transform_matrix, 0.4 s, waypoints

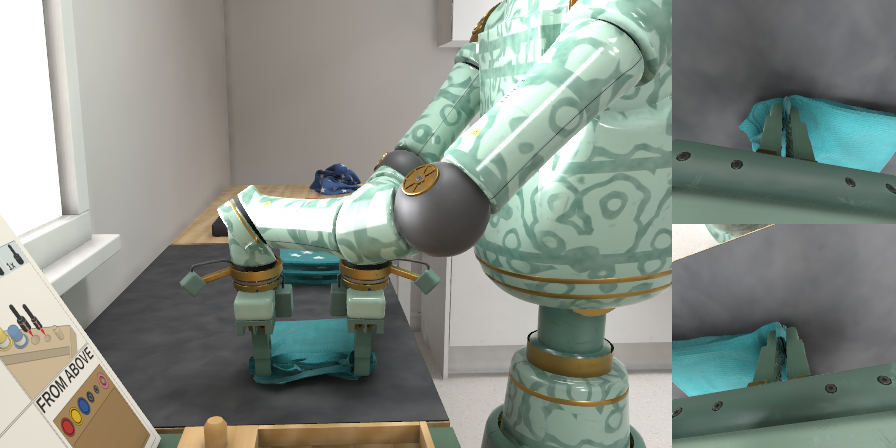R 331 87 821, 3 -10 -99, 4 99 -10, 8. L 467 81 820, -4 -10 -99, -5 -99 10, 6. Base. Camera 401 896 1180, -4 -98 -20, -100 5 -1
right matrix: -0.999 0.045 0.027 0.331 0.042 0.994 -0.097 0.087 -0.031 -0.096 -0.995 0.821; gripper: 0.008
left matrix: 0.998 -0.048 -0.036 0.467 -0.052 -0.994 -0.100 0.081 -0.031 0.101 -0.994 0.820; gripper: 0.006
base: 0.000 0.000 0.000

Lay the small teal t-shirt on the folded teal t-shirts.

right matrix: -0.999 0.046 0.025 0.332 0.044 0.994 -0.099 0.084 -0.030 -0.098 -0.995 0.819; gripper: 0.007
left matrix: 0.998 -0.048 -0.037 0.466 -0.052 -0.994 -0.098 0.080 -0.032 0.100 -0.994 0.818; gripper: 0.008
